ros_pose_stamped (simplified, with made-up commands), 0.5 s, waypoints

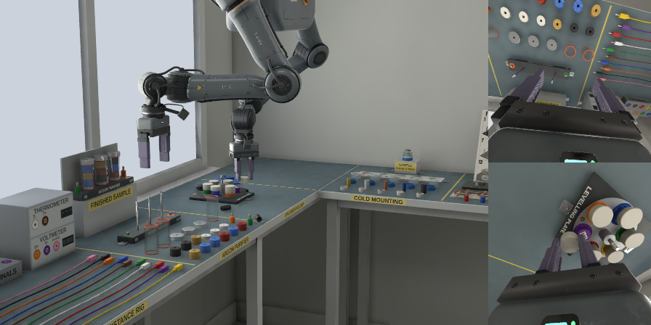R 219 -283 73, 0 0 -100, 74 68 0, 34. L 200 350 247, 0 0 -100, 0 100 0, 94. Base. Camera -930 2206 662, 41 -89 -19, -91 -42 -1
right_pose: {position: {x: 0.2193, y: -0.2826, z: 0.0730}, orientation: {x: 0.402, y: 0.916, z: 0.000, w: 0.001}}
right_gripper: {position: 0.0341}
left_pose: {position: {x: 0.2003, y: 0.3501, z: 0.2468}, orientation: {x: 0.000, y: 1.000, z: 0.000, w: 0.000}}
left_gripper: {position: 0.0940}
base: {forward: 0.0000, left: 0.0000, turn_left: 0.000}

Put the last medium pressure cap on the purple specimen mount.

right_pose: {position: {x: 0.2438, y: -0.2645, z: 0.0658}, orientation: {x: 0.502, y: 0.865, z: -0.001, w: 0.001}}
right_gripper: {position: 0.0000}
left_pose: {position: {x: 0.2004, y: 0.3499, z: 0.2467}, orientation: {x: 0.000, y: 1.000, z: 0.000, w: 0.000}}
base: {forward: -0.0002, left: -0.0001, turn_left: 0.000}
